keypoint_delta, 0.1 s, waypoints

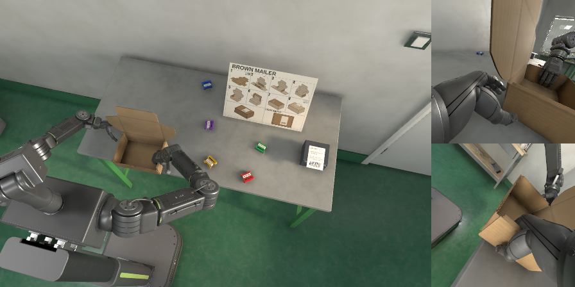R -307 1439 538, 7 100 -1, -96 8 27, 4, tips 12 32 102, 16 47 103, 4 49 103, -10 50 101, -24 50 92. L -521 1407 686, 54 57 -61, -79 10 -60, 50, tips 13 -8 105, 18 -71 105, 3 -70 105, -11 -71 102, -23 -73 92. Base. Camera 2237, -2 91 41, 100 3 0

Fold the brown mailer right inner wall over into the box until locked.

R500503500495501501504500498t504527486i500488495m500495498r501497499l501499499 L512503499504501503496502498t500499500i500500500m500500500r500500500l500500500 B500500500
